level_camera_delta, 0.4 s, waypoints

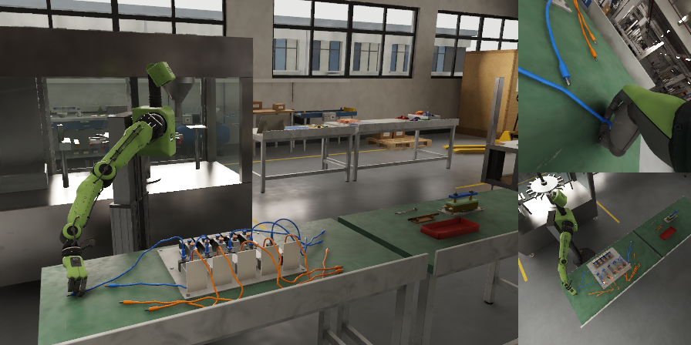R -635 783 1312, -15 97 -17, 63 -4 -78, 1, tips 18 37 105, 18 58 107, 6 46 62, -10 44 56. Base. Camera 1629, 0 24 97, 100 -1 0

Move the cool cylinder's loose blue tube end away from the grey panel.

R500500500500500500511t499490501i499510500m500499503r500499502 B500500500
